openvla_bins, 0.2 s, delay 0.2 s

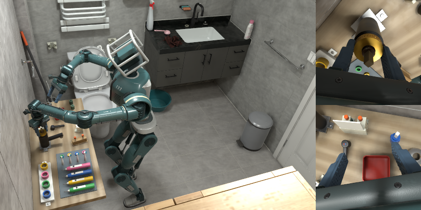R -697 -47 1983, -50 85 16, -71 -51 49, 78. L -703 165 1815, -6 76 65, 57 -50 65, 46. Base. Camera 1492, 9 -75 -65

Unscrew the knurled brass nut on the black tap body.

128 128 128 128 128 128 181 128 128 128 128 128 128 140 128 128 128
